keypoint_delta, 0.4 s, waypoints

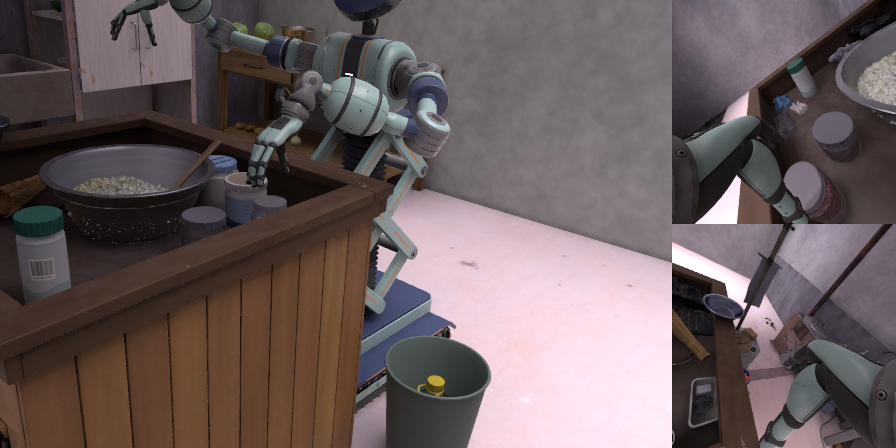R -605 270 1997, -10 100 -1, -98 -10 -14, 96, tips 15 -12 123, 21 106 124, 4 106 125, -13 107 122. L -121 459 1344, -1 100 -3, 59 3 81, 96, tips 15 11 123, 21 -105 124, 4 -105 125, -13 -106 122. Camera 1386, 3 39 92, 100 -7 0

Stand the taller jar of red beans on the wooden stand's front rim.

L500529501497499495504499504t500494501i500506501m500504500r500505500
